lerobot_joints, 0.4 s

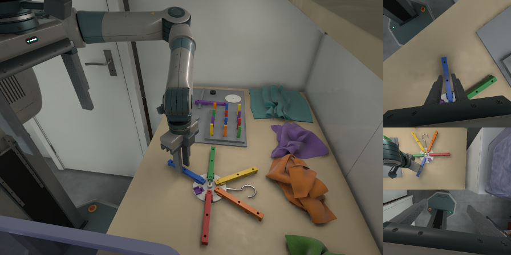R joints 124 25 -96 124 -59 81 -85, 412 -54 358, 0 0 -100, 0 -100 0, 128. L joints 89 37 -111 110 82 -70 -125, 550 180 33, -1 0 -100, 33 95 0, 28. Torso joints 767. Base. Camera 753 -278 592, -27 74 -62, 95 32 -3
{"right_j1.pos": 123.8, "right_j2.pos": 24.9, "right_j3.pos": -95.6, "right_j4.pos": 123.6, "right_j5.pos": -59.4, "right_j6.pos": 81.3, "right_j7.pos": -85.2, "right_grip.pos": 100, "left_j1.pos": 89.1, "left_j2.pos": 37.0, "left_j3.pos": -111.2, "left_j4.pos": 109.6, "left_j5.pos": 81.8, "left_j6.pos": -69.9, "left_j7.pos": -124.8, "left_grip.pos": 22, "t1.pos": 766.6, "forward.pos": 0.0, "left.pos": 0.0, "turn_left.pos": 0.0}

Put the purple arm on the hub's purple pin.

{"right_j1.pos": 123.9, "right_j2.pos": 24.9, "right_j3.pos": -95.5, "right_j4.pos": 123.5, "right_j5.pos": -59.3, "right_j6.pos": 81.3, "right_j7.pos": -85.2, "right_grip.pos": 100, "left_j1.pos": 96.2, "left_j2.pos": 46.7, "left_j3.pos": -109.2, "left_j4.pos": 112.6, "left_j5.pos": 88.9, "left_j6.pos": -75.3, "left_j7.pos": -129.0, "left_grip.pos": 24, "t1.pos": 766.0, "forward.pos": 0.0, "left.pos": 0.0, "turn_left.pos": 0.0}
